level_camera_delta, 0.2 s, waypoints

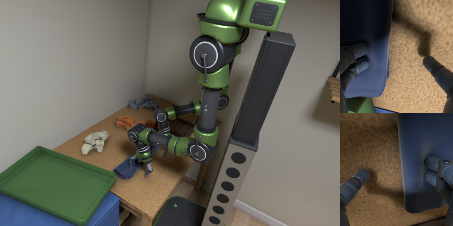R 49 906 1040, -19 98 11, -85 -22 49, 75, tips 0 -46 145, 12 46 147, -12 46 147. L -48 905 864, -17 98 9, 85 19 -49, 75, tips 0 46 146, 12 -46 147, -12 -46 146. Base. Camera 939, 7 52 85, 99 -13 0

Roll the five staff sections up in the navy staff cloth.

R496501503500500500500t500500500i500499500m500499500 L495501502500500499499i500501500m500501500 B500500500
